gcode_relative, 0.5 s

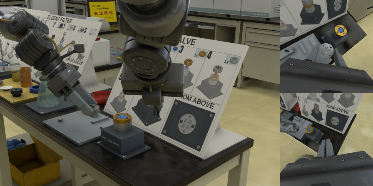R 587 -213 178, 47 53 -71, 76 -65 0, 3. L 547 38 95, 53 -39 -75, -59 -81 0, 47. Base. Camera 194 -764 423, 51 80 -32, 84 -54 0

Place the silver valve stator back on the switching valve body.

T1 G91 G1 X0.0 Y0.0 Z0.0 A0.0 B0.0 C0.0 S0.1
T2 G91 G1 X42.4 Y-77.5 Z20.0 A-0.2 B-0.2 C0.9 S30.1
